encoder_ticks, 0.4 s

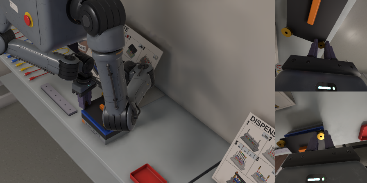R joints -2 15 -34 97 -73 -78 -70, 264 -90 115, 0 0 -100, -5 -100 0, 24. L joints -21 9 -55 104 66 -77 92, 164 57 114, 0 0 -100, -97 -23 0, 24. Torso joints 727. Base. Camera -608 -1149 1381, 51 58 -64, 77 -63 4
2022,2220,1660,3150,1223,1158,1256,24,1811,2151,1427,3231,2801,1172,3094,24,727,0,0,2048

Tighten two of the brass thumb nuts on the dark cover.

1974,2193,1710,3165,1318,1122,1384,19,1836,2202,1394,3246,2696,1144,2970,18,727,0,0,2048
